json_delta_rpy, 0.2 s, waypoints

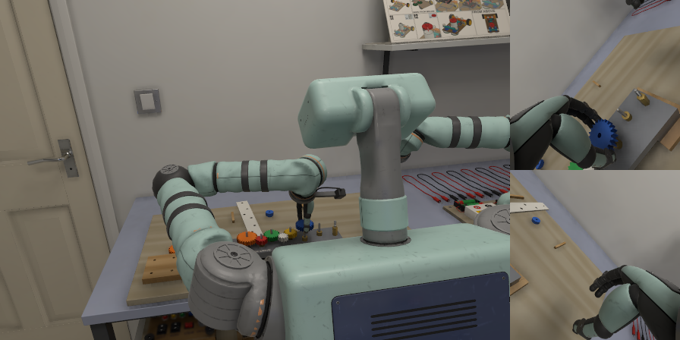R 499 -195 989, 0 0 -100, 100 -1 0, 46, tips 13 10 105, 20 69 105, 6 69 106. L 465 18 927, 0 0 -100, -99 10 0, 40, tips 12 -11 105, 20 -64 105, 5 -64 105. Base. Camera -299 228 1382, 93 -11 -36, -14 -99 -6

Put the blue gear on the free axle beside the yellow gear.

{"right": {"position": {"x": 0.1, "y": 0.2, "z": 0.0}, "thumb": {"thumb_x": 0.2, "thumb_y": 0.3, "thumb_z": 0.0}, "index": {"index_x": 0.0, "index_y": 0.2, "index_z": 0.0}, "middle": {"middle_x": -0.1, "middle_y": 0.5, "middle_z": 0.0}}, "left": {"position": {"x": 0.1, "y": -0.2, "z": -5.2}, "rotation": {"roll": 0.0, "pitch": 0.1, "yaw": 0.0}, "grip": 0.32, "thumb": {"thumb_x": 1.2, "thumb_y": -10.9, "thumb_z": -1.1}, "index": {"index_x": -0.2, "index_y": 6.3, "index_z": -0.9}, "middle": {"middle_x": 0.0, "middle_y": 5.3, "middle_z": -1.1}}, "base": {"forward": 0.0, "left": -0.1, "turn_left": 0.0}}
